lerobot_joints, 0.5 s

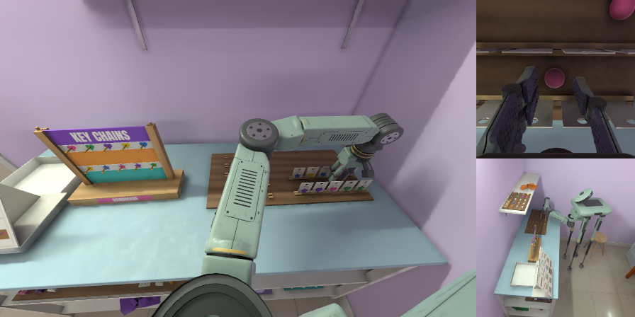R joints 27 103 94 80 86 89 91, 496 -558 69, 17 -5 -98, -30 -95 0, 43. Torso joints 609. Base. Head -21 42. Camera 234 -30 546, 70 -27 -66, -35 -94 0
{"j1.pos": 26.8, "j2.pos": 103.5, "j3.pos": 93.5, "j4.pos": 79.9, "j5.pos": 86.2, "j6.pos": 88.7, "j7.pos": 91.0, "grip.pos": 36, "t1.pos": 608.9, "forward.pos": 0.0, "left.pos": 0.0, "turn_left.pos": 0.0, "pan.pos": -20.8, "tilt.pos": 41.5}

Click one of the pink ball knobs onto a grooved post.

{"j1.pos": 26.4, "j2.pos": 101.9, "j3.pos": 94.8, "j4.pos": 81.1, "j5.pos": 87.6, "j6.pos": 87.0, "j7.pos": 90.2, "grip.pos": 36, "t1.pos": 608.9, "forward.pos": 0.0, "left.pos": 0.2, "turn_left.pos": 0.0, "pan.pos": -20.6, "tilt.pos": 41.5}
